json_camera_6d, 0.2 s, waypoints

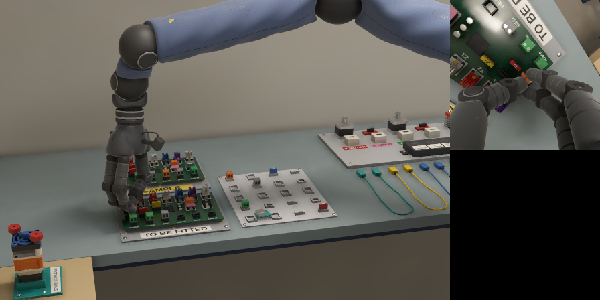R -207 115 1619, -3 98 21, -54 16 -83, 0, tips 0 -7 173, 15 11 176, -15 6 175. Base. Camera 774, -1 -92 -39
{"arm": {"position": [-0.207, 0.115, 1.619], "rotation": [0.839, 0.138, -0.526, -0.543, 0.156, -0.825], "gripper": 0.000, "thumb": [0.000, -0.007, 0.173], "index": [0.015, 0.011, 0.176], "middle": [-0.015, 0.006, 0.175]}, "base": [0.000, 0.000, 0.000]}

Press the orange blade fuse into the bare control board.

{"arm": {"position": [-0.204, 0.110, 1.617], "rotation": [0.864, 0.247, -0.439, -0.474, 0.100, -0.875], "gripper": 0.000, "thumb": [0.000, -0.008, 0.174], "index": [0.015, 0.010, 0.176], "middle": [-0.015, 0.008, 0.176]}, "base": [0.000, 0.000, 0.000]}
